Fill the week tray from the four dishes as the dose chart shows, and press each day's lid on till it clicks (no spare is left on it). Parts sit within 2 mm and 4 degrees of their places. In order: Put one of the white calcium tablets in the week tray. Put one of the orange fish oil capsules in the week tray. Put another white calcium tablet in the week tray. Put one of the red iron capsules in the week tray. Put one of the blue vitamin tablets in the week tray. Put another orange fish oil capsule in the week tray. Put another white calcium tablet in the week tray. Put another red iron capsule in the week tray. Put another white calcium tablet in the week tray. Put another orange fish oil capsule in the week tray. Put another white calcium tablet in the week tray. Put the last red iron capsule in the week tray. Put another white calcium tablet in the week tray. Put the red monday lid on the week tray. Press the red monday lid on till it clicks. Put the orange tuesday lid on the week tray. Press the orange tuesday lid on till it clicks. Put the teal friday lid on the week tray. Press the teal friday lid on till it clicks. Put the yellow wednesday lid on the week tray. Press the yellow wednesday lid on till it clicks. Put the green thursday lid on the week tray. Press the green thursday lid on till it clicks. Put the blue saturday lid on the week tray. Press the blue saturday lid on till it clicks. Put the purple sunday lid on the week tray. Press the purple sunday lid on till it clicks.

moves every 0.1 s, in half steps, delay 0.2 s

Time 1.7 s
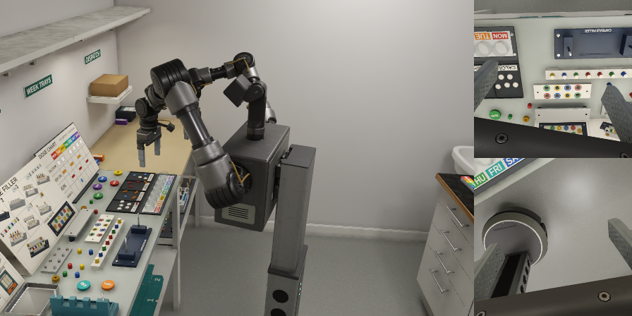C524 R453691747500600500531500595110e514603745 L424675634500600500470500405110e453579576

hold
R500496500 L500496500
R500484500e500484500 L500484500e500486500
R500468500e500468500 L500470500e500468500
R500454497e500456500 L502456499e500456500
R502446499e500452497 L502446499e503452497
R502446499e502450496 L502444499e503452497
R500452500e502454499 L500452500e502454499
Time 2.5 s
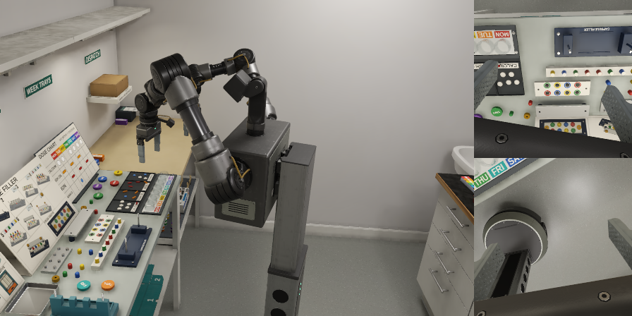C524 R453685747500600500531500595110e514598745 L424670634500600500470500405110e453574576

R500456500e500456500 L499456498e500456500
R500456500e500456500 L499456498e500456500
R500458500e500456500 L500458500e500456500
R499460498e498458501 L500460500e498458501
R502456499e500456500 L500456500e500456500
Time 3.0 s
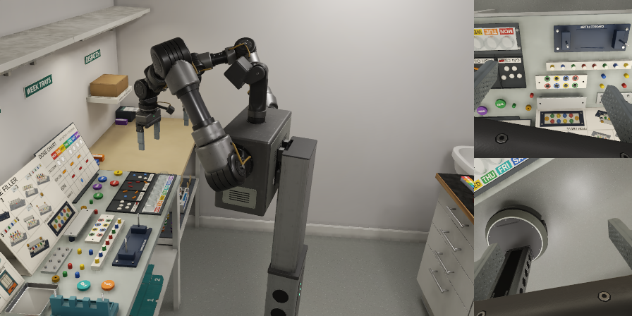C524 R453672747500600500530500595110e514586745 L424657634500600500470500405110e454562576

R500456500e500456500 L500456500e500456500
R500464500e500460503 L502464499e498458501
R500476500e497470505 L502476499e494466502
hold
hold
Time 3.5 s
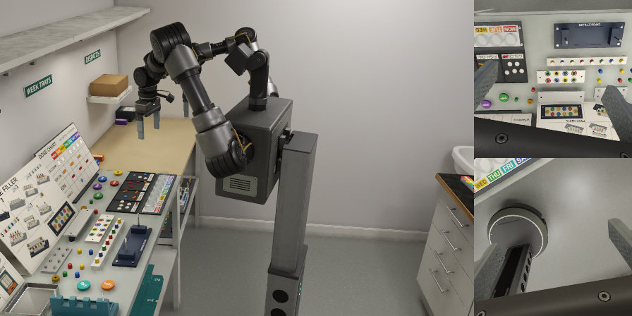C524 R453662747500600500530500595110e514575745 L424646634500600500470500405110e454551576

hold
hold
hold
hold
B500500497
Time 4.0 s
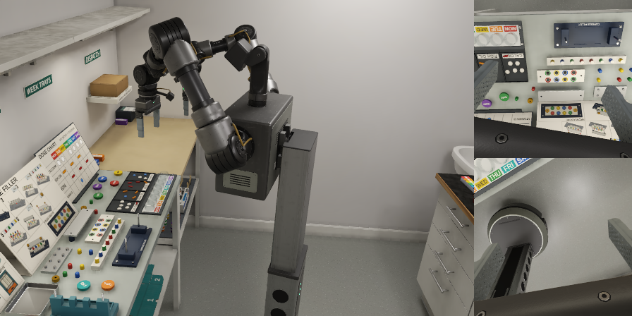C524 R453661747500600500531500595110e514573745 L424645634500600500470500405110e453549576

B500500489
B500500479
B500500468
R505500503 L504498505 B500500459
B500500450
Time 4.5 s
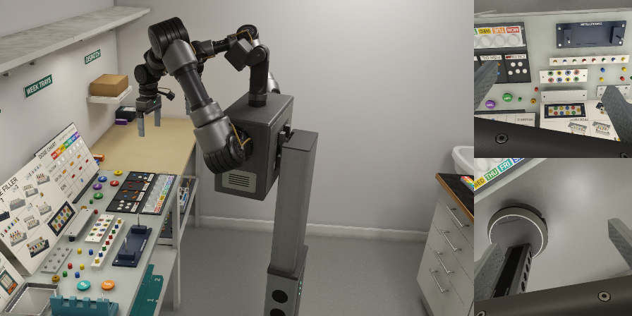C524 R457661749500600500533500594110e518573746 L425645636500600500467500406110e452549579

B500500443
B500500435
R502498499 L500500500 B500500429
B500500424
B500500420
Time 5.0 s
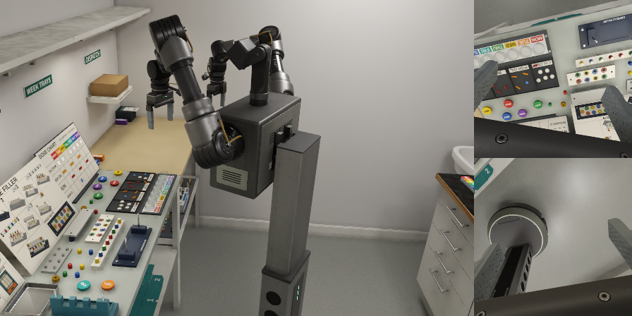C524 R486661761500600500550500586110e545573747 L433645657500600500450500413110e449549594

L503498500 B500500418
R503500500 B500500416
B500500415
B500500416
R500498497 B500500420
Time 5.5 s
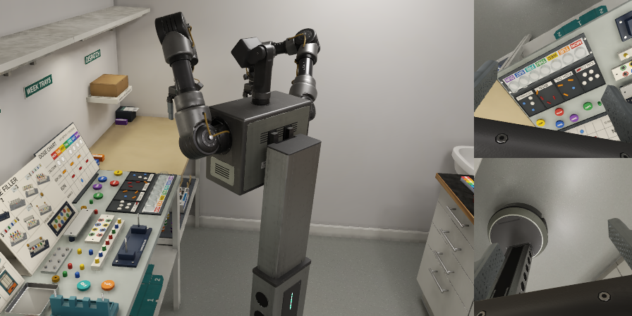C524 R533661769500600500573500568110e585573738 L453645684500600500427500431110e450549620

B500500424
B500500428
B500500434
B500500441
B500500448
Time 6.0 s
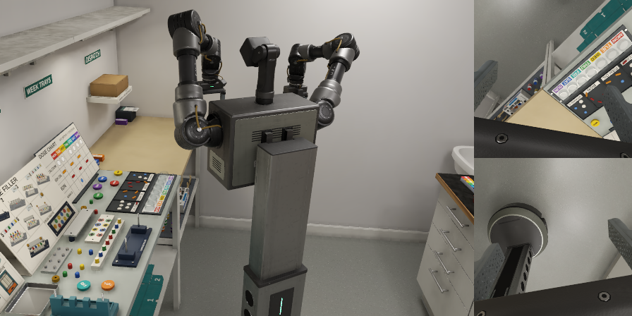C524 R581661762500600500589500545110e622573717 L479645704500600500411500455110e458549643

R497498500 B500500458
R494498500 L496500498 B500500467
B500500477
R494500500 B500500487
R494500502 L494500500 B503500499
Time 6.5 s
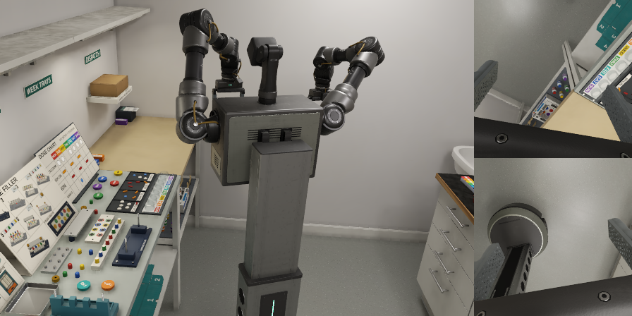C524 R608661751500600500596500528110e640573700 L498645712500600500404500472110e466549656

B512500512
B525501525
B539501538
B551502548
R489504515 L489506515 B559503556
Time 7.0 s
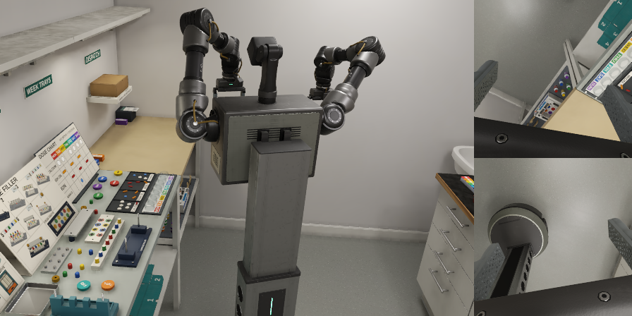C524 R605660755500600501596500529110e637573706 L496644714499600501404500471110e464549660

B562503560
R493498501 B563503559
L498498491 B559503555
B551503550
R504496492 B540502539
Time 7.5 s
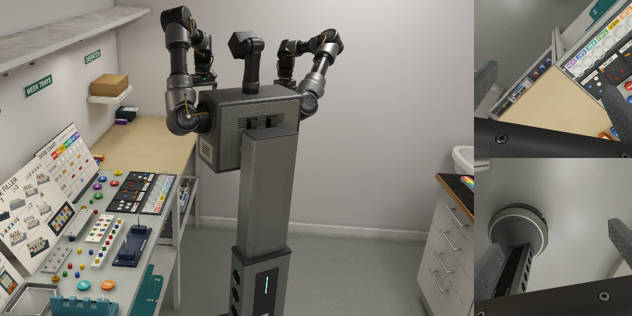C524 R562661797500600500588500547110e605573752 L462645735500600500412500453110e444549673

B528501526
B514501511
R514498491 L513494494
R515496490
L509496492
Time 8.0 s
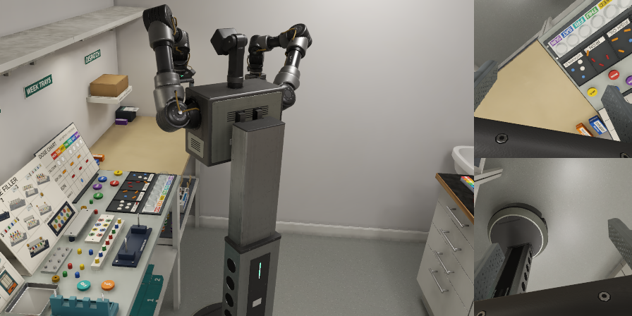C524 R530661816501600499581500558110e579573778 L439646743501600500419500442110e430549678

hold
hold
hold
hold
hold
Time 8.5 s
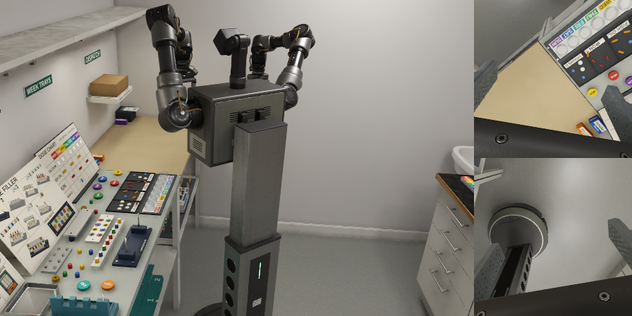C524 R533661815500600500582500558110e580573777 L442645741500600500419500442110e430549678

hold
hold
L482524481500474500460e466508500
L463550463500444500460e426522499
L449568446500420500460e395536500
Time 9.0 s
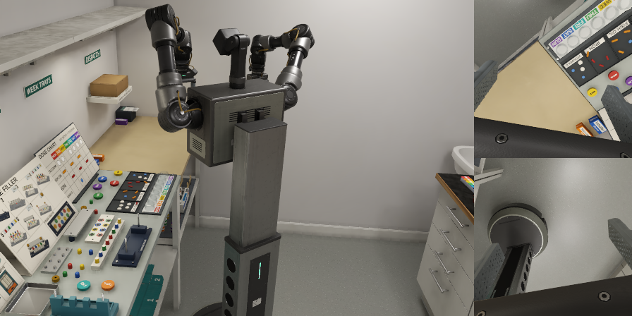C524 R533661815500600500582500558110e580573778 L442645741500600500419500442110e430549678

L444574437500406500460e385548497
L443576433500398500460e390554496
L447576435500396500460e407552492
L449576436500396500461e410556490
L449578436500396500500e410564487
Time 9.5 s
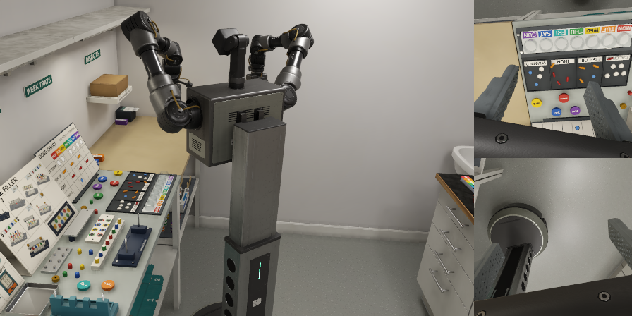C524 R532661815500600500581500558110e580573778 L430661728500600500474500403066e406558678

L447578437500396500500e413568484
L444578437500396500500e417576479
L444576434498396501500e413590474
L447576435498398501500e419592469
L449576436500396500500e425588458
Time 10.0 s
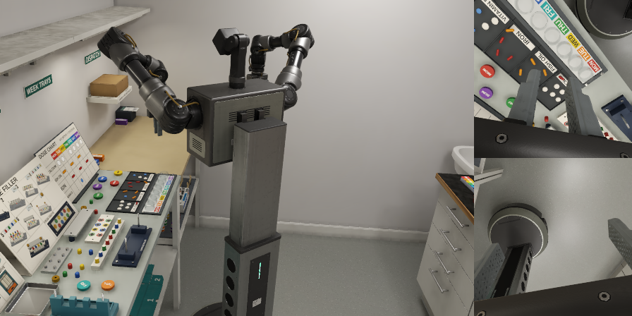C524 R533661815500600500581500558110e580573778 L417681712500600500561500421027e384575673

L447576437500396500500e432590450
L447576437500396500500e434596441
L447576437498398501500e444592437
L447576437498396501500e451594429
L450570440500398500500e461586423
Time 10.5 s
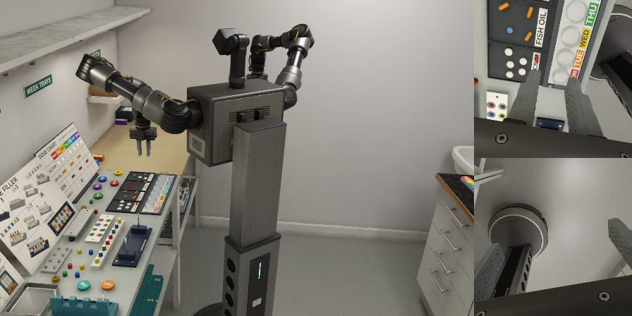C524 R533661815500600500581500558110e580573778 L404700696501600500600499499027e364599662

L462556451501410502500
L473540465500430503500
L486520483498458501500
L496506495500484500500
hold
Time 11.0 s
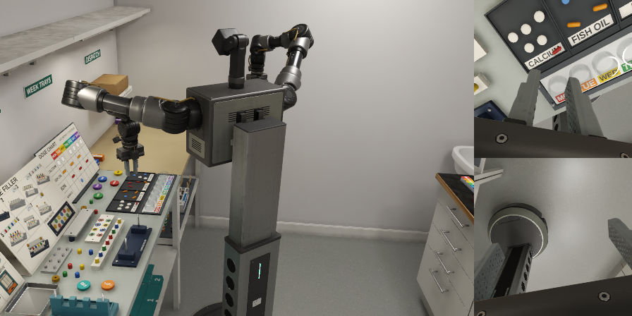C524 R532660815500600500581500558110e580573778 L393716682500600500569500572027e356617645

hold
hold
L490526488500526500500
L478554477500552500500e490554464
L469576466500576500500
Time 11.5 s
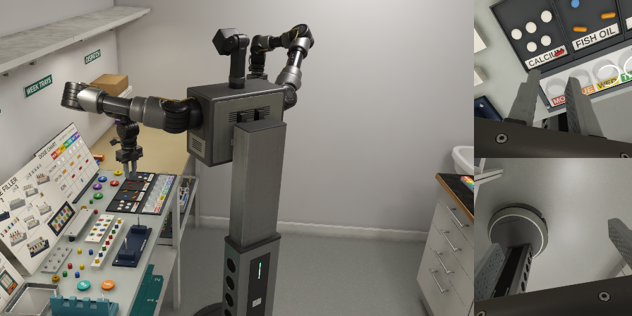C524 R533661815500600500581500558110e580573778 L392717682500600500564500577027e356618644

L463580463500590500500
L463582463500598500500
L466578463500598500500e499560446
L474562472503586500500e502546456
L480544480503568500500
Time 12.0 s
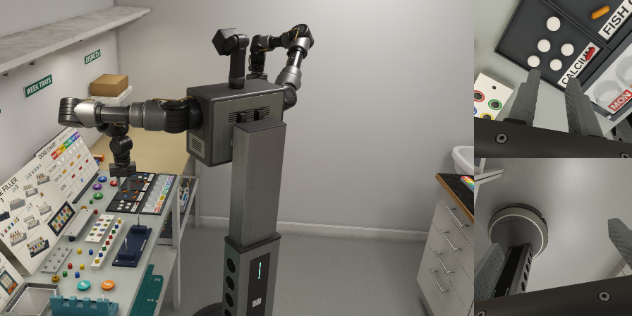C524 R532661815500600500581500558110e580573778 L385735674500600499597500523027e354632634

L489522491501542502500
hold
L500500500
hold
hold
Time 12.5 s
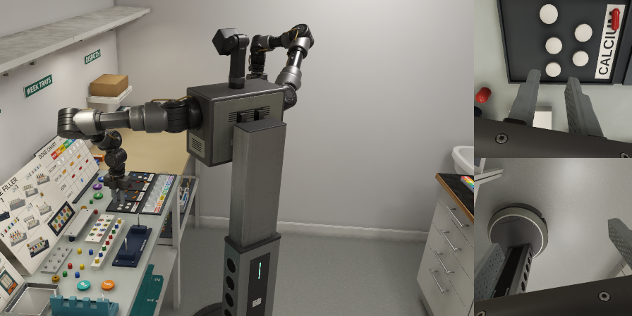C524 R532661815500600500581500558110e580573778 L381745669500600500596500473027e354638628

L500518500
L500534500
L500538500
L498530501
L500520500
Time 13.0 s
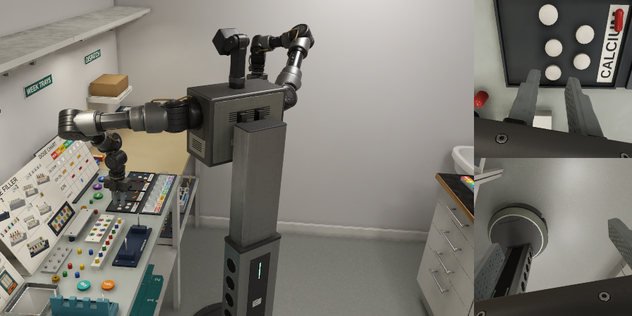C524 R533661815500600500581500558110e580573778 L381748669500600500596500474027e355640628

L500510500
hold
hold
L500500500500500500486
hold
